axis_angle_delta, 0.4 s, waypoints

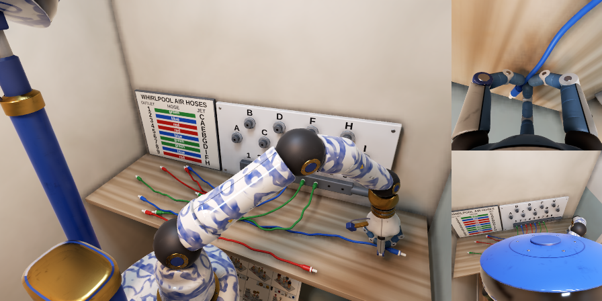R 469 -415 917, 9 -14 -99, 100 4 9, 6, tips 0 -12 133, 9 6 132, -7 6 133. Base. Camera -285 -366 1655, 73 46 -50, 49 -87 -7

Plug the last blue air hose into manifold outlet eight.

position: 1.8 9.3 2.7; rotation: 0.26 0.23 0.94 1.5; gripper: 0.0; thumb: 0.0 0.9 -0.5; index: -0.9 -0.7 -0.7; middle: 0.9 -0.7 -0.8
base: 0.0 0.0 0.0
